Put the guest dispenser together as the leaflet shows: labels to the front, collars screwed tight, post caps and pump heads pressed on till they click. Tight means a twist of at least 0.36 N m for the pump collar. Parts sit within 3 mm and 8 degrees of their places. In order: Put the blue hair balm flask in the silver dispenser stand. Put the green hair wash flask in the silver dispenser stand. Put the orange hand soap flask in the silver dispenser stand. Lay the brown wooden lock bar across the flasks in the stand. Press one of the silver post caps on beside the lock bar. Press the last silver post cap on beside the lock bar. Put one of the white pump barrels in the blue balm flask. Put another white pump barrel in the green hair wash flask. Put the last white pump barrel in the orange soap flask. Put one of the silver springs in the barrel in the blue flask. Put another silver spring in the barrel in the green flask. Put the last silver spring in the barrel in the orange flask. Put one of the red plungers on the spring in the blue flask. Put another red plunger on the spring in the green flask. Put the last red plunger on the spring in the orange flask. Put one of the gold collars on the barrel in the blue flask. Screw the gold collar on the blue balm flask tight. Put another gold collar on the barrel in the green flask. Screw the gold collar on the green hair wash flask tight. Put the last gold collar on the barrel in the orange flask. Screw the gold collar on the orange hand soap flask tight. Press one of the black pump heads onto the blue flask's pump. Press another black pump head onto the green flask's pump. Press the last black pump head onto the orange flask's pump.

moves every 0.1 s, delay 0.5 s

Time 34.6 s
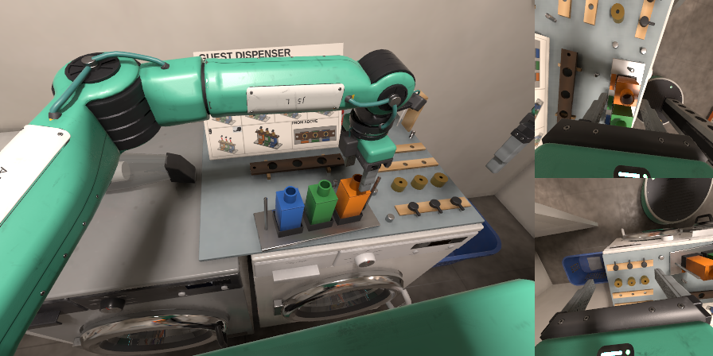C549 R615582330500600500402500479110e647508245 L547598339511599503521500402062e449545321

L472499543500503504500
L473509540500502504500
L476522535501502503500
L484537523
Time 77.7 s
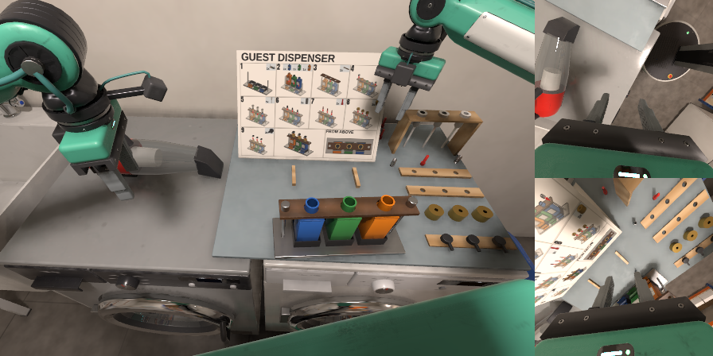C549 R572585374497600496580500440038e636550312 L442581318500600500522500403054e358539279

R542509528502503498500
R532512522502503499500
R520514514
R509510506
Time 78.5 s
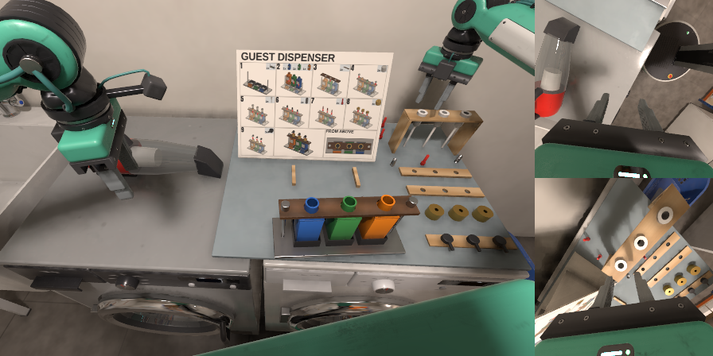C549 R607594398499600499574500433038e637553311 L442580318499600500522500403054e358539279

hold
hold
hold
hold
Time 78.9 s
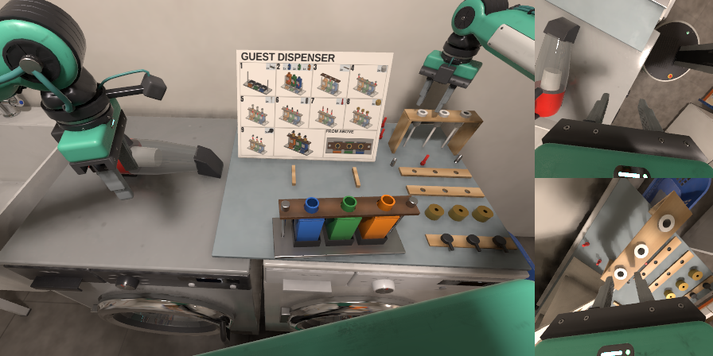C549 R609597399500600500574500433038e637554311 L442580318500600500522500403054e358539279

R497498498
hold
R498498499
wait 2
R499502500
R498506501
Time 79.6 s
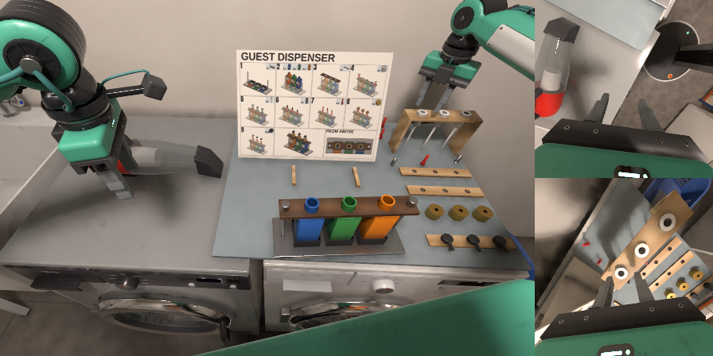C549 R608597399500600500574500433038e637554311 L442580318500600500522500403054e358539279

R498511502
R499513501501500499500
R499510500
R499505499
R499501498
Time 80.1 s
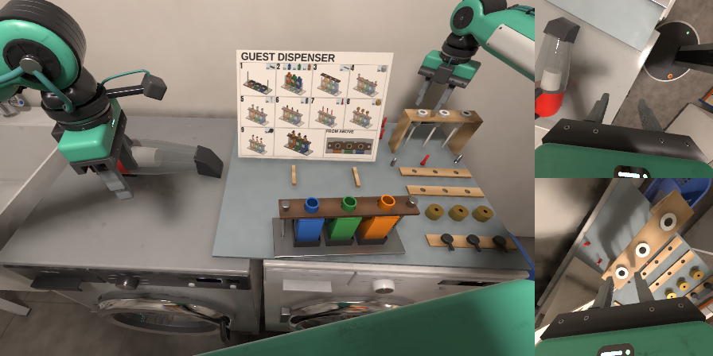C549 R608597399500600500574500433038e637554311 L442580318500600500522500403054e358539279

hold
hold
hold
R499498499500500500476
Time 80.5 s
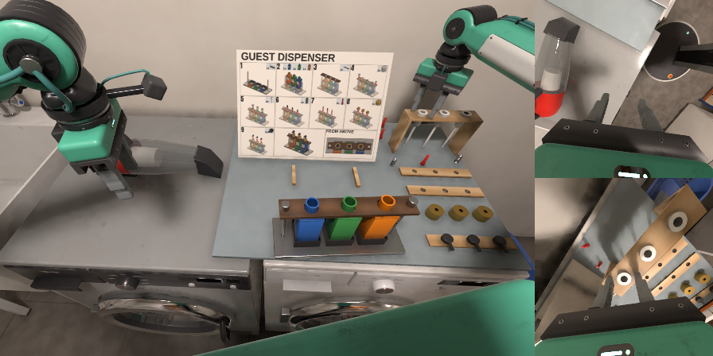C549 R608602400500600500574500433038e637556311 L442580318500600500522500403054e358539279

hold
hold
hold
R500497499
R500493499
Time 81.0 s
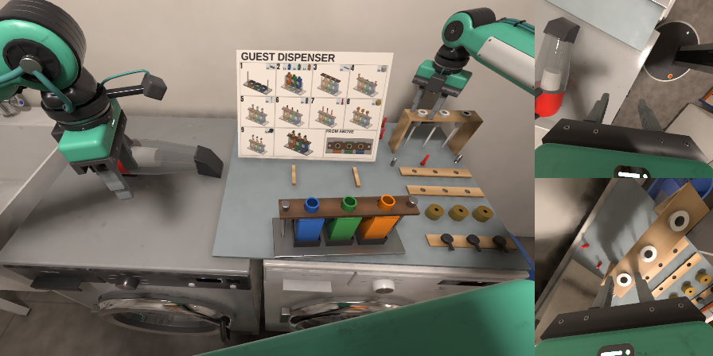C549 R608603400500600500574500433038e637556311 L442580318500600500522500403054e358539279

R499480499
R499461499e495486506
R499448499e493481508
R499443499e492480507
R495447496
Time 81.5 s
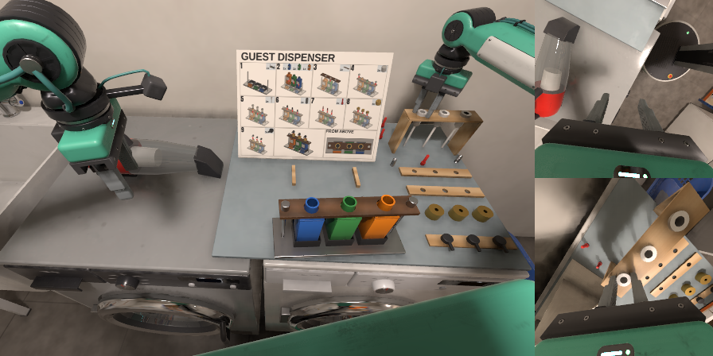C549 R608603400500600500574500433025e637556312 L442580318500600500522500403054e358539279

R489453491
R479466482
R467481471
R460492463
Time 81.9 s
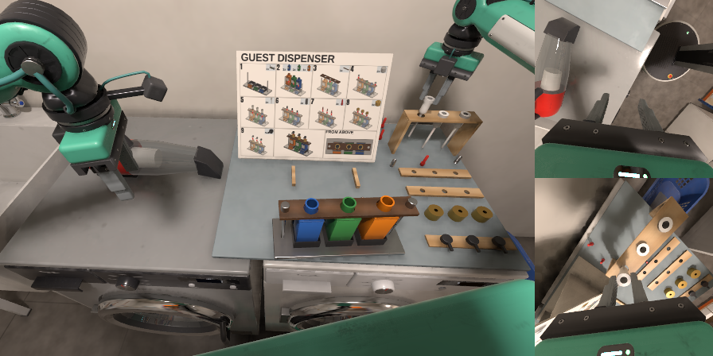C549 R608590400500600501574500433025e636552312 L442581318500600500522500403054e358539279

R457496461499500501500
R456496461e504498495
R456495461
R456495461
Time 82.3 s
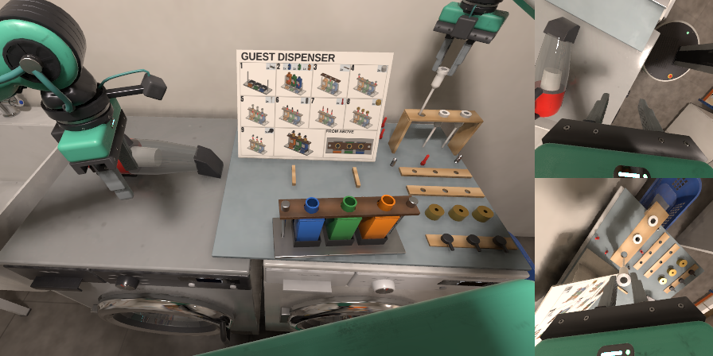C549 R604570397501600501574500433025e634545313 L442580318500600500522500403054e358539279

R456495461
R456495461
R456495461
R456495461e491493510
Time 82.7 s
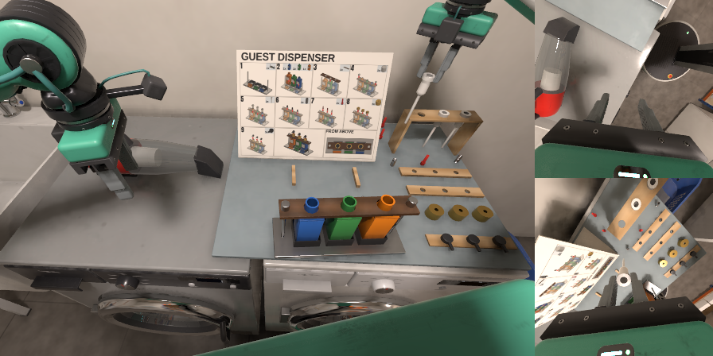C549 R587568381501600501574500433025e637546310 L442581318500600500522500403054e358539279

R456495461e489485510
R456495461e486480511
R456495461e483482514
R456495461
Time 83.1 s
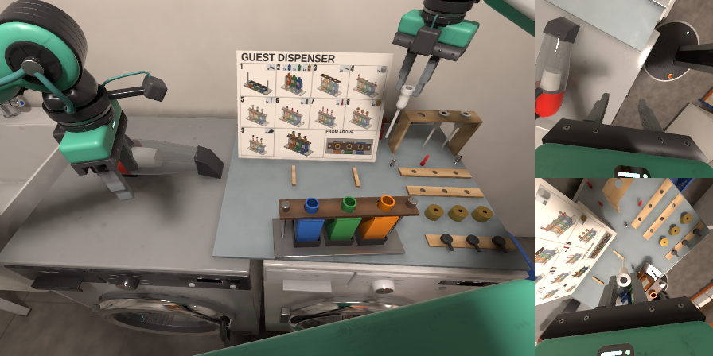C549 R569566366501600501574500433025e637545311 L442581318500600500522500403054e358539279

R457495461
R457496462499501501500
R457495462e468483520
R461498465e469484518
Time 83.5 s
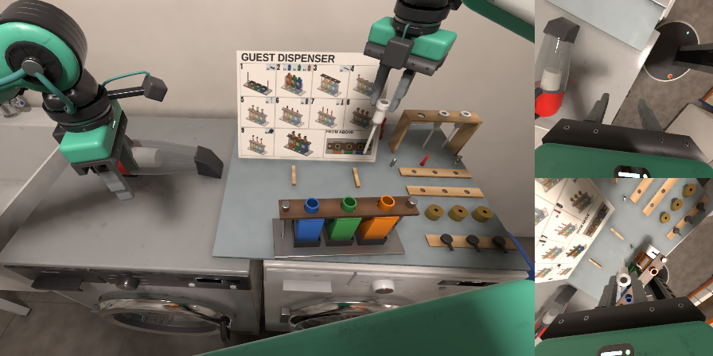C549 R551565350501600501574500433025e632539315 L442581318500600500522500403054e358539279

R470503472e475489514
R482506482
R493505492
R498503497
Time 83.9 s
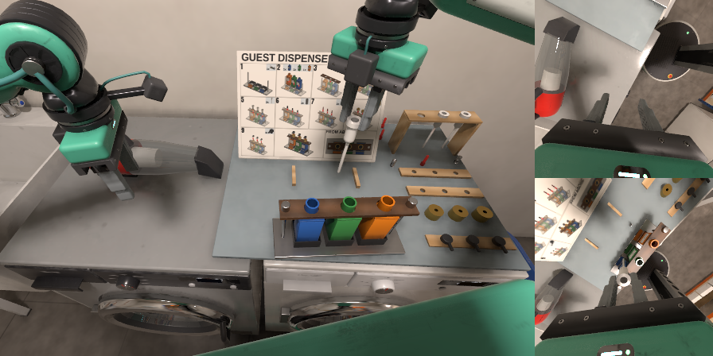C549 R534563334501600501574500433025e622533323 L442581318500600500522500403054e358539280

R500501499
hold
hold
hold
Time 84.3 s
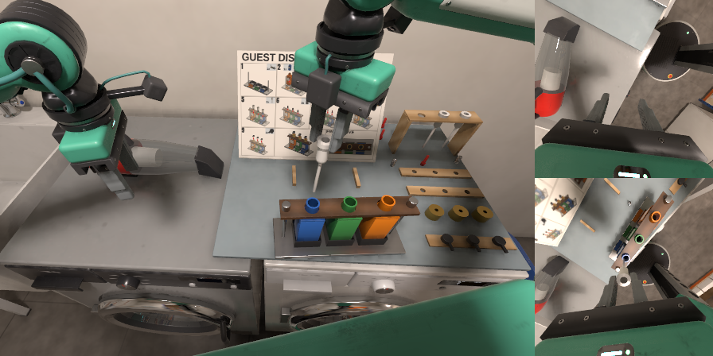C549 R522564323501600501574500432025e612528328 L442581318500600500522500403054e358539280

hold
R501500499
R502500499
hold
hold
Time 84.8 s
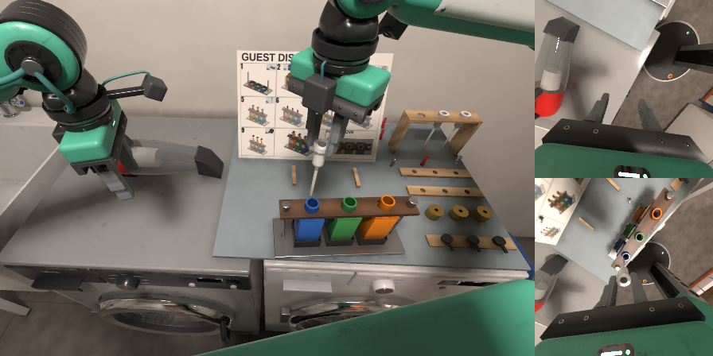C549 R521565322500600500574500432025e612528329 L442581318500600500522500403054e358539280

hold
hold
hold
hold
R501506497
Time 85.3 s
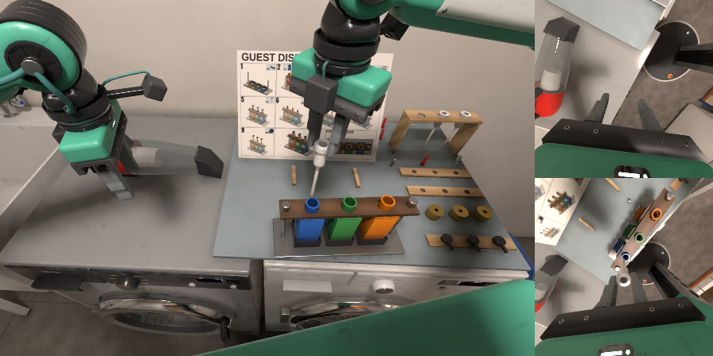C549 R521565322500600500574500432025e612528328 L442581318500600500522500403054e358539279

R502513495
R503521495
R502527496
R502531497
R501533498
R500533499e503514502
R500531498e501513502
